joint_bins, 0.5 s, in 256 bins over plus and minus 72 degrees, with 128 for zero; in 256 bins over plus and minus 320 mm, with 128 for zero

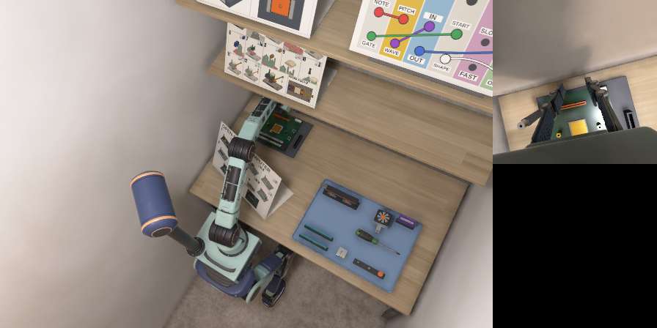R joints -10 52 0 60 -6 47 14, 764 111 71, 36 -1 -93, -1 -100 0, 50. Torso joints 261. Base. Camera -117 -563 1800, 26 37 -89, 52 -83 -19

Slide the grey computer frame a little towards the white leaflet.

128 129 128 128 128 128 128 92 128 128 128 128
